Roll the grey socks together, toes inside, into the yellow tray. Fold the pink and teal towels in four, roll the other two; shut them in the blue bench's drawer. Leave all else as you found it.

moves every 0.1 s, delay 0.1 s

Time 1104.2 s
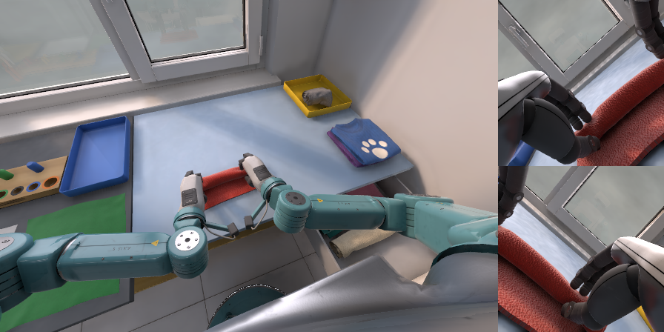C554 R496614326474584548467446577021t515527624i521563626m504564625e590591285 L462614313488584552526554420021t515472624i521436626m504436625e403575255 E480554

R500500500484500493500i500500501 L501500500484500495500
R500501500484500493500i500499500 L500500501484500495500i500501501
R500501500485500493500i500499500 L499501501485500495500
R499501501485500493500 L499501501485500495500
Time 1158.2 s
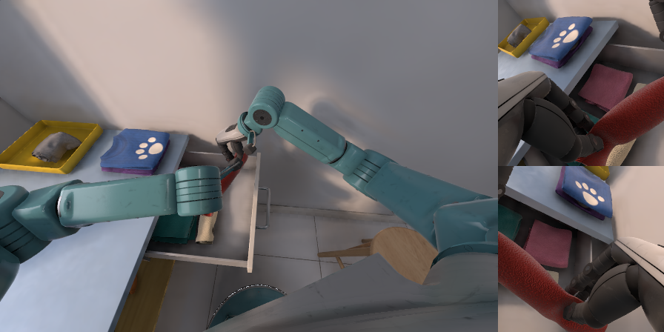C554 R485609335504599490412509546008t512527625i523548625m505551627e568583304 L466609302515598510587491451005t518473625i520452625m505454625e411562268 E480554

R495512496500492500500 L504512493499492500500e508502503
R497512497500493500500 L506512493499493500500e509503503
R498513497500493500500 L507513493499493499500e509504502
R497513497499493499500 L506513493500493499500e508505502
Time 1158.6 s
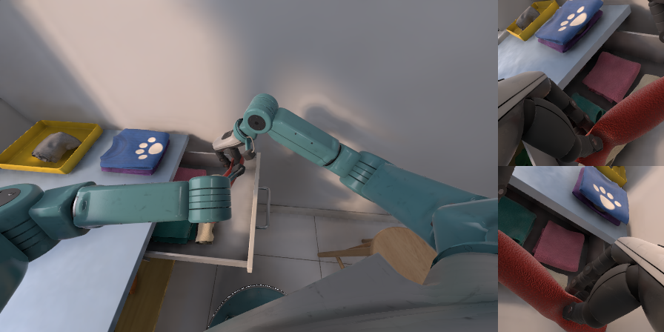C554 R483614333506599491407509536008t512527625i523548625m505551627e566584304 L468614299515598511592490461005t517473625i520452625m505454625e414562270 E480554

R498513497499493499500 L506513493500493499500e509506501
R499513497500493499500 L508513494499494499500e510508500
R502513496500494498500 L510513495499494498500e511510499
R503513496499494498500 L511513494500494498500e511512498
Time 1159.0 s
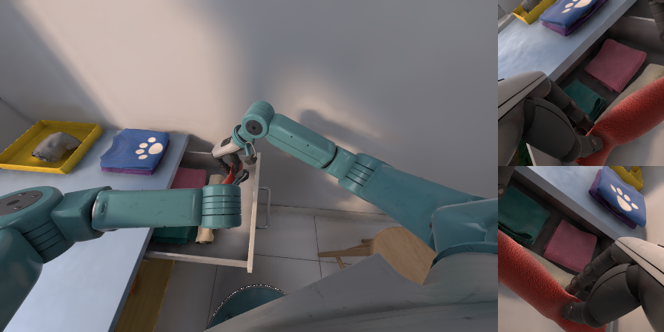C554 R482619332509599491404511527008t513527625i523548625m505551627e565584303 L471619296515598511595489469006t517473625i520452625m505453625e418565270 E480554

R503514497499494498500 L511514494500493497500e511512498
R503514497499493498500 L512514495499493497500e511512497
R503513497500493497500 L511514495499494498500
R503512498500494497500 L510513496500495498500
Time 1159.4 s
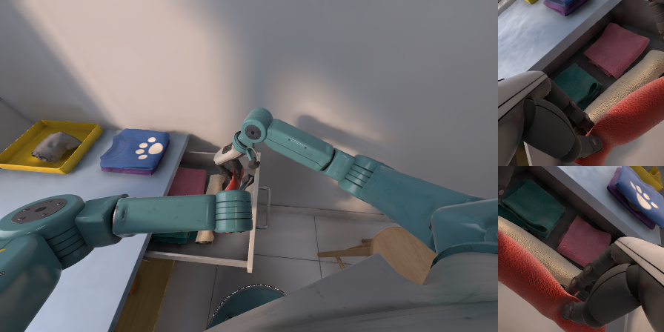C554 R484625331513599490403514518008t514527625i523548625m505550627e565585303 L476625294517598512597485479006t517473625i520452625m505453625e423570269 E480554

R503512498500495498500 L510512497500495497500
R504512499500496498500 L510512498500495497500
R504512499500496497500 L510511498500495498500
R504512499499495497500 L510511498500496498500
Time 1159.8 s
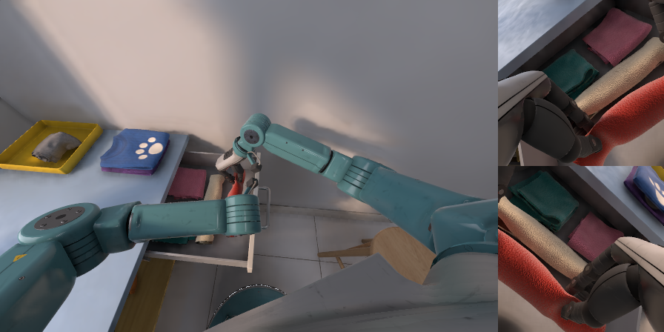C554 R485631330517598492402518510008t514526626i523548625m505550627e564585302 L481631293520597513597482487006t516473625i520452625m505453625e427575267 E480554

R503511499500495498500 L509511498500496497500
R502507499500497499500 L506507498500497498500
L502502499
hold
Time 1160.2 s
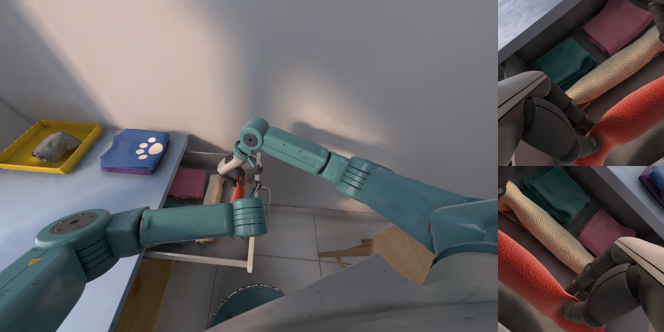C554 R487635329520598492402521504008t515526626i523548625m505550626e564586302 L484635292522597514597479492006t516473625i520453625m505453625e430578266 E480554

hold
hold
hold
L501500500
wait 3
R500504500500500499500 L500504501
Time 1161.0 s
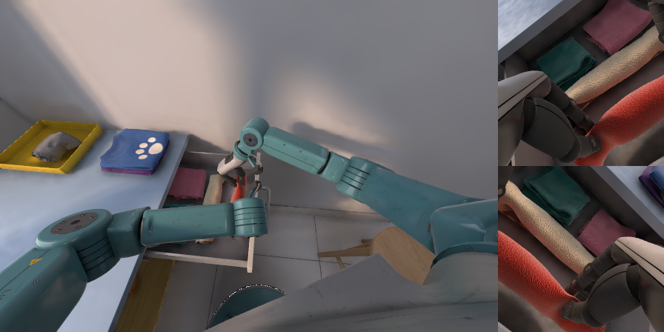C554 R487635329520598492402521504008t515526626i523548625m505550626e564586302 L484635292522597514597479492006t516473625i520453625m505453625e430578266 E480554

R499508500 L499508501500500499500
R499511500500500499500 L499511500
R499511500500500499500 L498510500500500499500
R496509500 L496508500
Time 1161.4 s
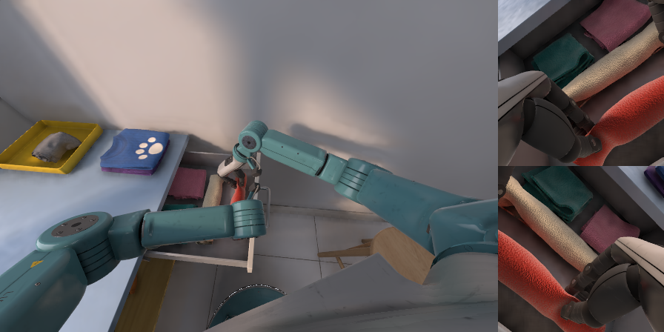C554 R486638329522597492403522504008t515526626i523548625m505550626e563586302 L484638292523596514597478492006t516473625i520453625m505453625e430579265 E480554

R493507500 L493507500e495498500
R491505501500500501500 L492506501500500501500
R491505501500500502500 L491505501
R491505501501500502500 L491505501500500502500
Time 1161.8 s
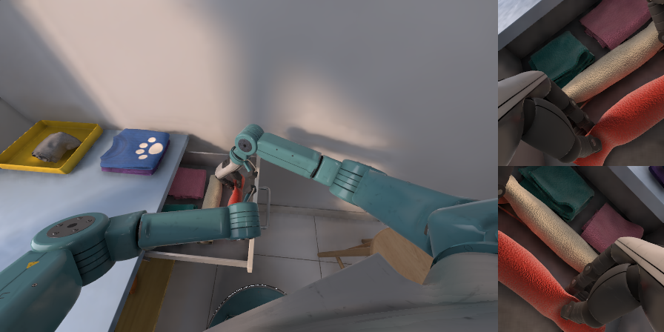C554 R483641330521597492402521504008t515526626i523548625m505550626e560587301 L481641292522597514597479492006t516473625i520453625m505453625e428579265 E480554

R491505501501500503500 L491505501500500503500
R491504500500500504500 L492504501500500504500
R492504501500500504500 L492503500500500504500
R493503501500500504500 L492503500501500504500
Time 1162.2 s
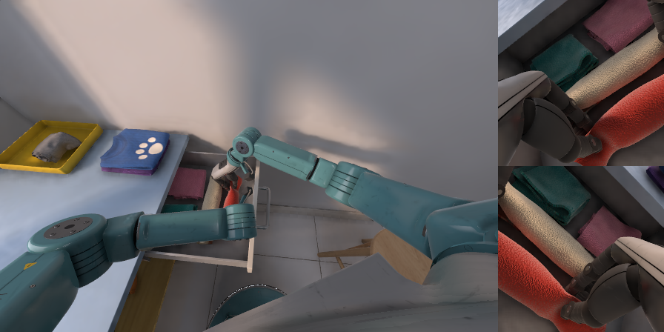C554 R479643330516598492402517504008t515526626i523548625m505550626e557588300 L477643293518597514598483492006t516473625i520452625m505453625e427579264 E480554

R494502500500500506500 L493503501501500505500
R494502500501500506500 L494502501500500506500
R495502501501500506500 L495502501500500507500
R497502501500500507500 L497502500501500507500
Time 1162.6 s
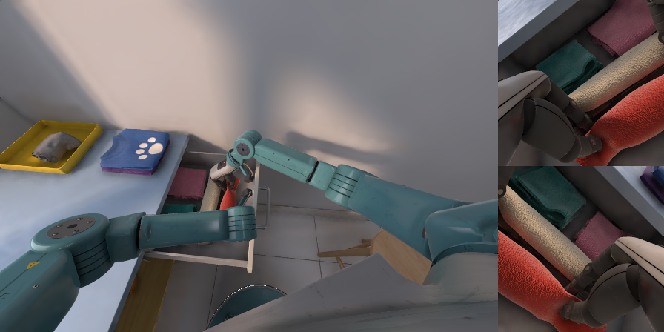C554 R476644330509599493401509505008t515527625i524549625m505550627e557589299 L474644293511598515599491492006t516473625i520452625m505453626e427579265 E480554

R501502500500500507500 L501502499501500507500
R504502499500500507500 L503503500500500507500
R505503499500500507500 L504503500500500508500
R505503499500500508500 L506503499500500508500e519497506
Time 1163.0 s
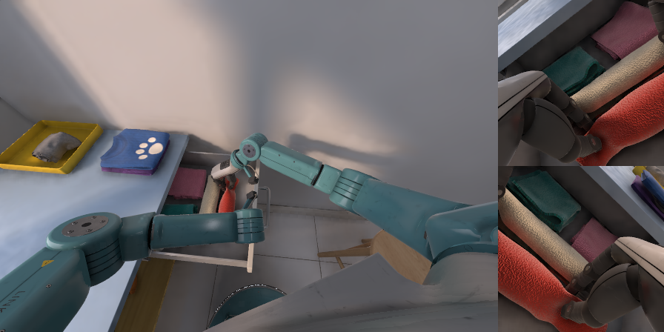C554 R476644330499600493400499505007t515527625i524549625m505550627e560591297 L474644293501599516600501492005t516472625i520452625m505452626e432579266 E480554

R506503500500500507500 L506503499501500507500e519493508
R505503500500500504500 Le512494506
hold
hold
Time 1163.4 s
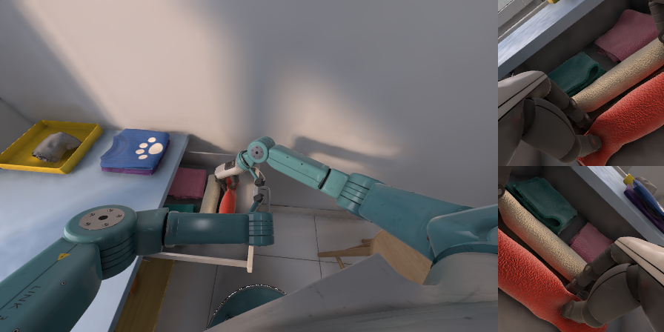C554 R477644330491599494400492505007t515528625i524549625m505551627e564592295 L475644293493598517599508492005t516472624i520451625m505452626e438577268 E480554

R502501500 L502501500t500484496
R503500499t501513496i497496498m499499497 L503500500t500489497i500503498m499499498
R504499499500500499500t501503499i498510501m499512500 L504499500t499499499i501489501m499485501
R505498500500500498500t501495499i498517501m500515499 L504499500499500499500t499505500i501481501m500482500
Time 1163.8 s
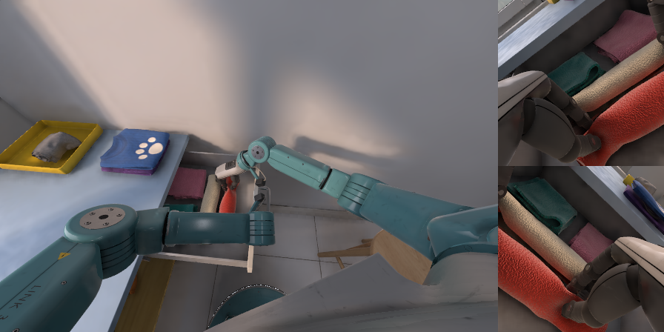C554 R478643330491599494400492505009t514528625i523552626m504553627e565592295 L476643293493598517599508492007t516471624i521449626m504450626e439577268 E480554

R505498500500500498500t501493500i499518500m500518500 L505499500499500498500t499508500i500481499m501485499
R504497500500500498500t501492500i498517498m500513498 L505498499500500497500t499509501i500485499m500488499
R504497499499500498500t500496500i499507499m500506499 L505497499500500497500t499507500i500494499
R504497499499500497500t500499500i500501499m500500499 L504497500500500498500t499505500i500499500m500497500
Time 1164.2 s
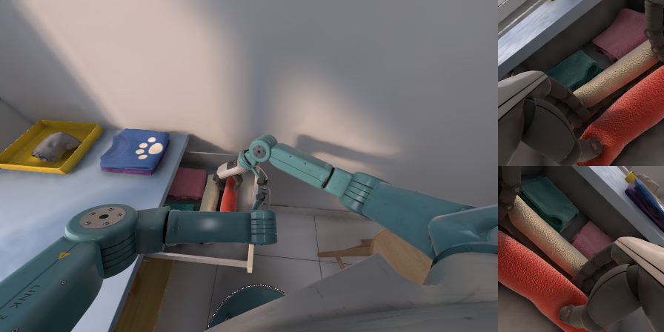C554 R480642330494600494400495505035t515522624i521572625m504572625e566592295 L478642293496599516600505492033t515477624i521428625m504430625e439577268 E480554

R504497500500500497500 L504497500500500498500
R503496500500500498500t500501500 L504496500500500497500
R503495500500500498500 L502496500
R502495500500500497500 L501496500499500498500t500498500
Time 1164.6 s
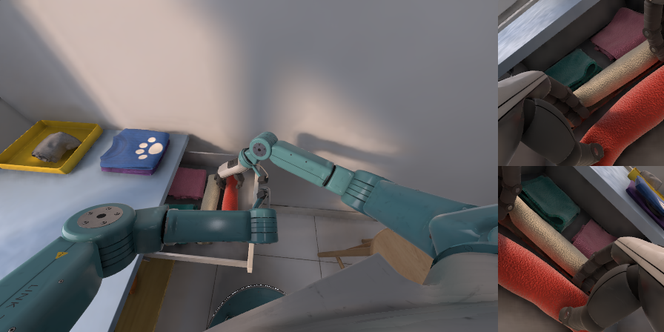C554 R482641330497600493400498505035t515522624i521572625m504571625e567591296 L479641293500599516600502492037t515481624i521428625m504429625e438576268 E480554

R501494500500500496500 L501494499499500497500t500497500
R500493500500500496500 L501493500500500496500
R500495500 L501495500500500497500
hold
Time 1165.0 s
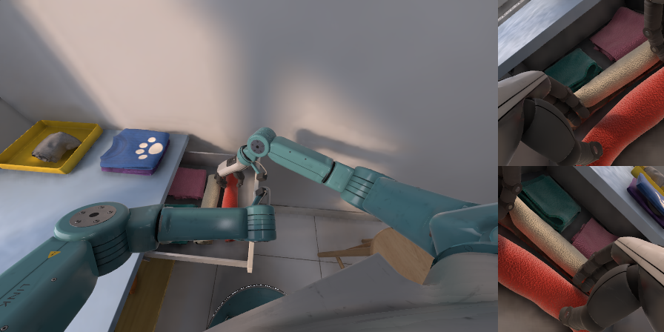C554 R483638330503600493400503505034t515522624i521572625m504571625e567590298 L480638293504599515600497492035t515478624i521428625m504429625e436576269 E480554

L500500500
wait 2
R500496501499501499500 L499496499500501499500
R501491502499502497500 L498491499500502498500
R501486503500503496500 L496486499500503496500
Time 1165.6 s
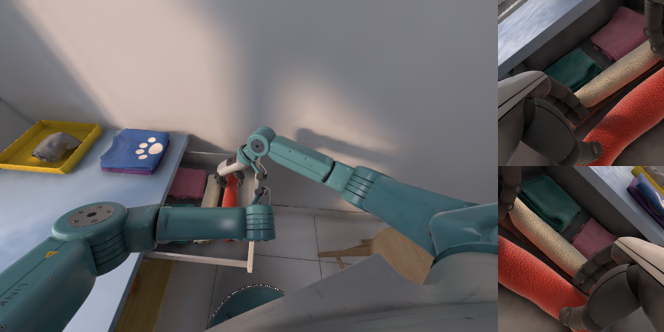C554 R483638330504600493400504505034t515522624i521572625m504571625e566589298 L480638292505599515600496491034t515478624i521428625m504429625e435575269 E480554

R502483503500504496500 L494482499499504496500e483489504
R502481504500505496500 L493481498499505496500e482487504
R502481505499506497500 L493481498500506497500e483488503
R502484504499505498500 L494485498500505498500e487490502
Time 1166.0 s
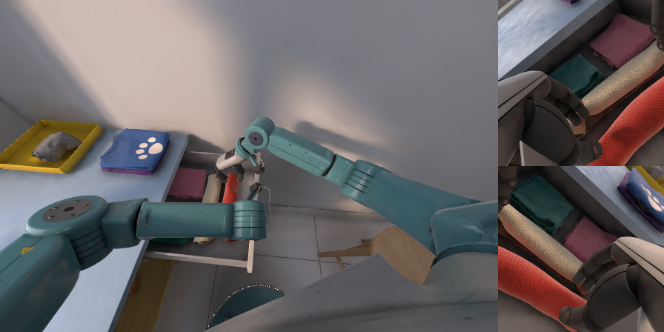C554 R484631331509599492401510511034t515522624i521572625m504571625e566587301 L478630292512598514598490486034t515478624i521428625m504429625e429571270 E480554

R502489503500503498500 L496489499499504499500
R501495502500502499500 L498495500499502499500
hold
R500500500 L500500500
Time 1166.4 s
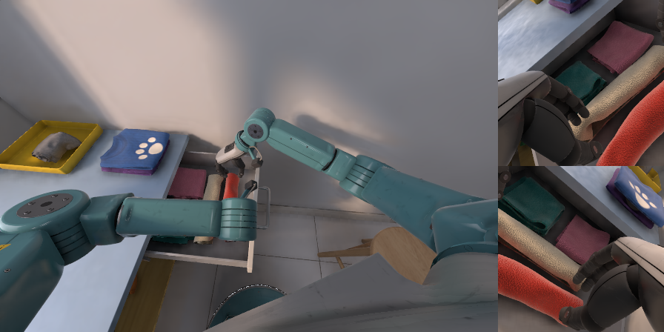C554 R484626333511599491402512516034t515522624i521572625m504571625e566585302 L476626291515598513597488480034t515478624i521428625m504429625e424568271 E480554

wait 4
R501500500
hold
hold
hold
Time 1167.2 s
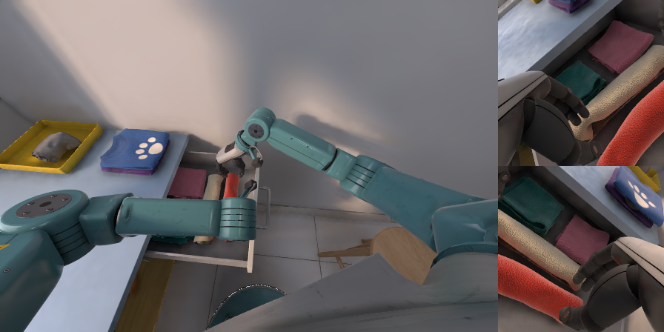C554 R485626333511599491402512517034t515522624i521572625m504571625e566585302 L476626291515598513597488480034t515478624i521428625m504429625e424568270 E480554

R502495499501499502500t500501500 L495495501500503501500
R504490498501499505500t500505499i500498500m500499500 L490488502500507501500
R507483496502499508500t500502500i500499500m500498500 L484481503500511502500
R509479494502499510500t500503500i500499500m500499500 L480476505500514502500
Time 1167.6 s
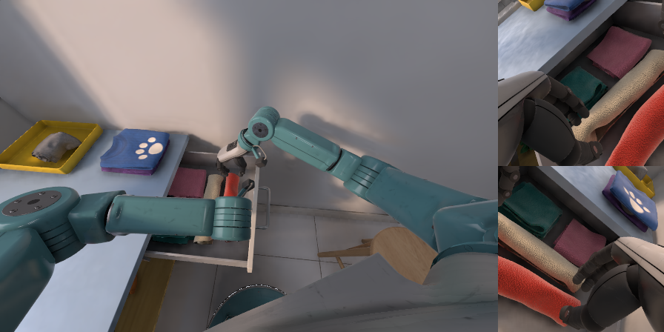C554 R486623332506600492402507516031t515525624i521571625m504571625e568585302 L473622292515598512596489473034t515478624i521428625m504429625e422566271 E480554

R513479493503499511500t500506499i500496500m500498500 L477475506500515503500
R516482492503499511500t500501500i500499500m500500501 L476476507500515503500e473472498
R519487491502499511500t500498500 L475479509501513504500e474472496
R522492490502499510500 L473482510502512505500e475475493
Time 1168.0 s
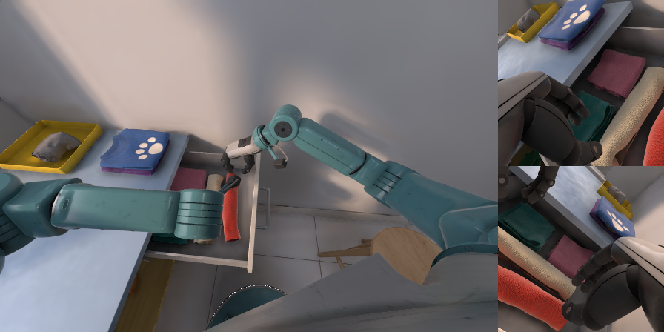C554 R491614329490599497401491514026t516528624i521568625m504570626e579585298 L464612294513599509588493453034t515478624i521428625m504429625e411556270 E480554

R524495490502499509500 L472483511502511506500e476477491
R524496489502499509500m500499499 L472484511502510506500e476477490
R524496489502499509500 L472484511502510506500
R524497489502499509500 L472483511502511505500
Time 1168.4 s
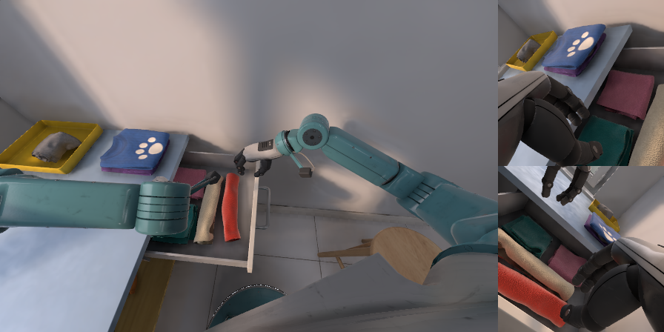C554 R500612325476597500404477512029t515525624i521569625m504569625e594584290 L452605299507599511580501440034t515478624i521428625m504429625e400546267 E480554

R524499489502499509500 L472483511502511505500
R522503488502499508500 L472484511503510506500
R520509488501499507500 L471486508503510505500
R518513488501499506500 L469488505503510505500e475484472
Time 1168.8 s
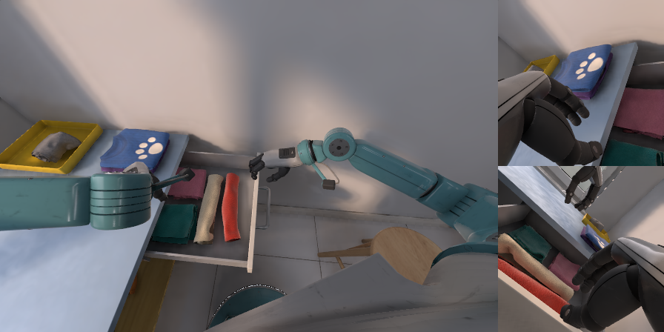C554 R510612320464593503407464510029t515525624i521569625m504569625e607580280 L440598303500599513569509428034t515478624i521428625m504429625e390537259 E480554

R518516488501499506500 L467490501503510504500e475487467
R517516487501499506500 L467491500504509504500e475490464
R517517487501500505500 L466492499504509504500e475491460
R517516488501500505500 L466491499504509504500
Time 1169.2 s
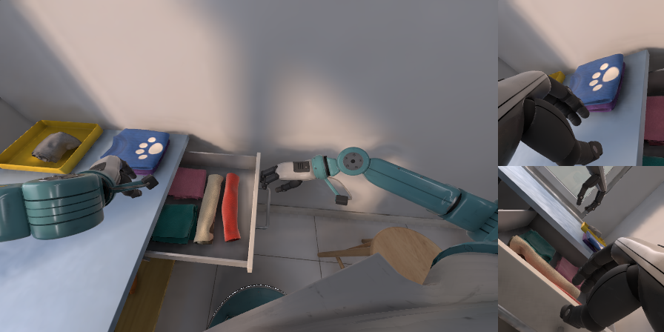C554 R516617315457590503410457509029t515525624i521569625m504569625e614577271 L427594304497598518559516421034t515478624i521428625m504429625e379532246 E480554

R517516488501499505500 L466491499503509504500
R516516488501499505500 L467492500503509503500
R513513490500499505500 L473494500503507503500
R510509493500499503500e500503487 L481495499503505502500
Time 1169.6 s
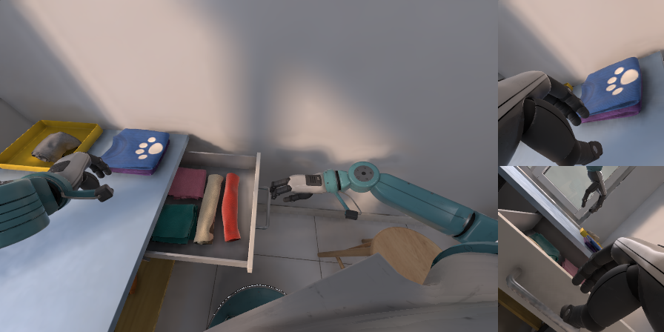C554 R524625310449586504414449508029t515525624i521569625m504569625e616579260 L411590304494597524545524414034t515478624i521428625m504429625e371530228 E480554

R505505496e501500494 L490497500501503501500
R502502499500500500500e501499498 L496499500
R500501500
R500501500500500500500
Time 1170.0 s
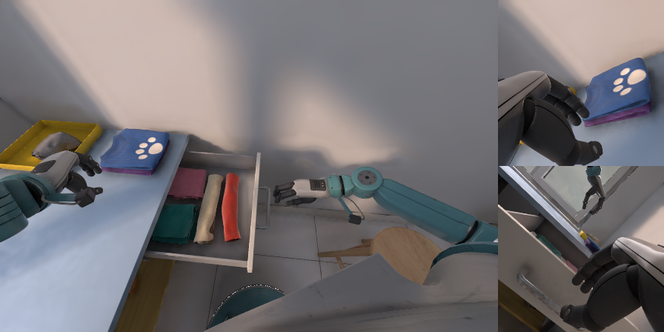C554 R525626308447585504415447507029t515525624i521569625m504569625e616580256 L408589304494597525541525413034t515478624i521428625m504429625e369530221 E480554

hold
hold
R497503500
R494508501
R490513501
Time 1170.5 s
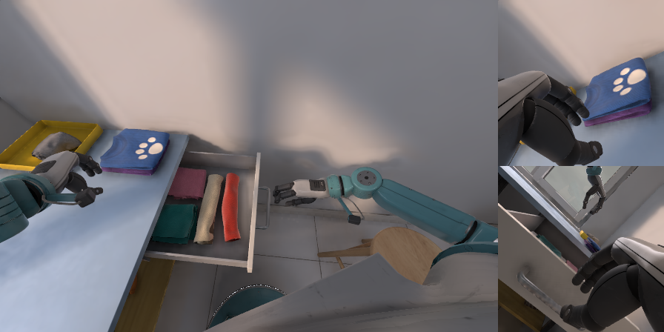C554 R525627308447585504415447507029t515525624i521569625m504569625e616580256 L408589304494597525541525413034t515478624i521428625m504429625e369530221 E480554

R488517501
R487518501
R487518501
R487518501
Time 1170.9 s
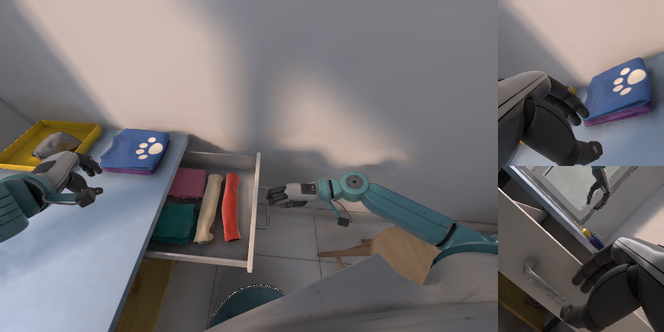C554 R520634309447585504415447507029t515525624i521569625m504569625e611586257 L408589304494597525542525413034t515478624i521428625m504429625e369530221 E480554

R487518501
R490515500
R493511500
R497506500
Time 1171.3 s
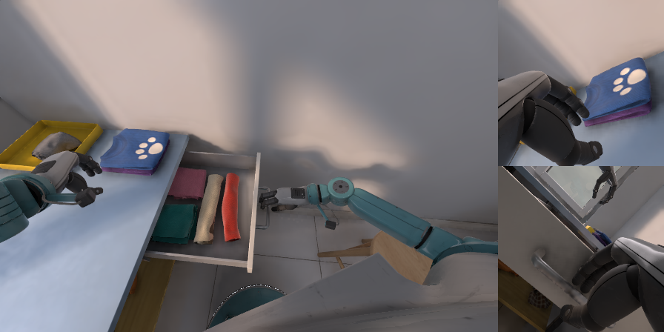C554 R515641309447585504416447507029t515525624i521569625m504569625e605591257 L408589304494597525542525413034t515478624i521428625m504429625e369530221 E480554

hold
R500500500
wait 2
Rt500504500i500496500m500496500
hold
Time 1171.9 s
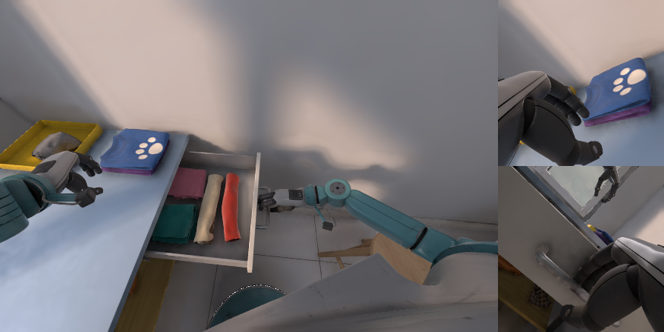C554 R514642309447585504415447507029t515525624i521569625m504569625e604592257 L408589304494597525541525413034t515478624i521428625m504429625e369530221 E480554

Ri500496500m500496500
Rt500503500i500496500m500496500
Rt500503500i500496500m500496500
Rt500503500i500496500m500496500
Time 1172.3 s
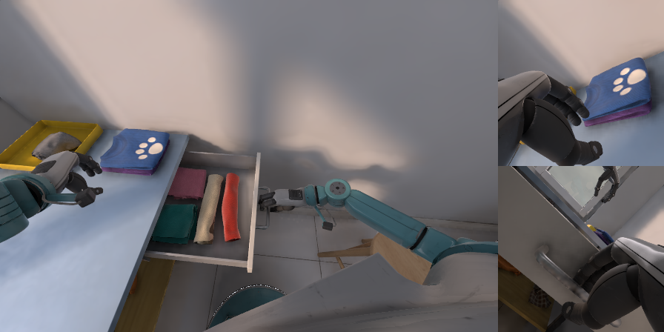C554 R514642309447585504415447507020t516529624i521564625m504564625e604592258 L408589304494597525542525413034t515478624i521428625m504429625e369530221 E480554

Rt499503500i500496500m500496500
Rt499503500i500496500m500496500
Rt500503500i500496500m500496500
Rt500504500i500496500m500496500
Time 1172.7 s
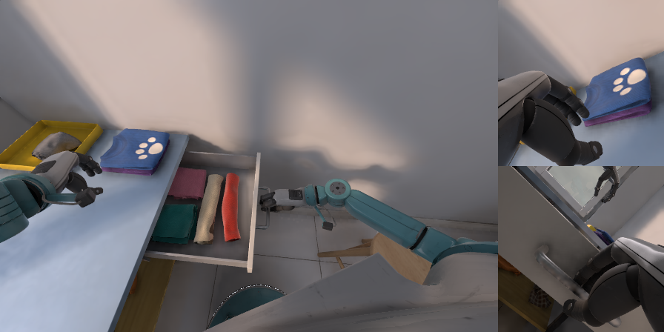C554 R514642309447585504415447507011t515533624i521559625m504559625e604592258 L408589304494597525542525413034t515478624i521428625m504429625e369530221 E480554

Ri500495500m500496500
Rt500504500i500495500m500496500
Rt500504500i500500499m500495500
Rt500504500i500501499
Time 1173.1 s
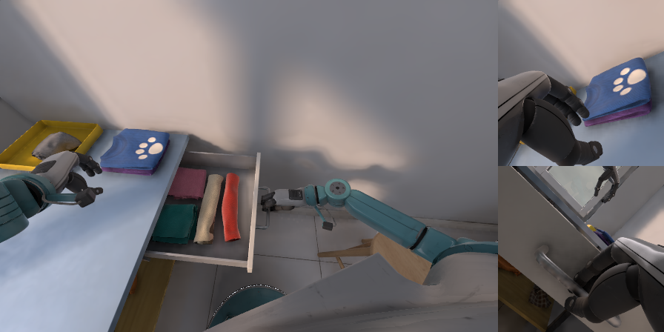C554 R514642309447585504415447507003t515537624i521556626m504554625e604592258 L408589304494597525542525413034t515478624i521428625m504429625e369530221 E480554

Rt500504501m500501500
Rt500504500m500501499
Rt500502499i500499500m500497499
Rt501507496i499495498m500494498
